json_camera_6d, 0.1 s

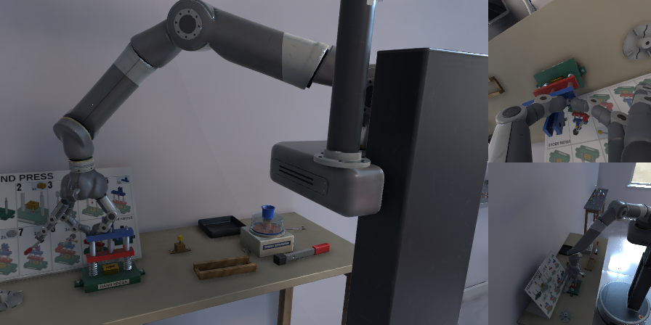R -408 185 1018, 1 96 28, -100 2 -2, 6, tips 0 -18 157, 30 118 163, 0 12 160, -30 119 161. Base. Camera 558, 5 -98 -20
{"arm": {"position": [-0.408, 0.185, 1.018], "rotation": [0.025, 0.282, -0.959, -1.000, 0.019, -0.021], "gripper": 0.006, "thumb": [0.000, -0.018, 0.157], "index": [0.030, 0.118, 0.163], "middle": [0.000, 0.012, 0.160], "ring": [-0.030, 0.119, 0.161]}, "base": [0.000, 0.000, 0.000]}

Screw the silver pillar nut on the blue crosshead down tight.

{"arm": {"position": [-0.408, 0.185, 1.019], "rotation": [-0.361, 0.272, -0.892, -0.932, -0.089, 0.350], "gripper": 0.000, "thumb": [0.000, -0.012, 0.155], "index": [0.030, 0.115, 0.165], "middle": [0.000, 0.004, 0.156], "ring": [-0.030, 0.111, 0.168]}, "base": [0.000, 0.000, 0.000]}
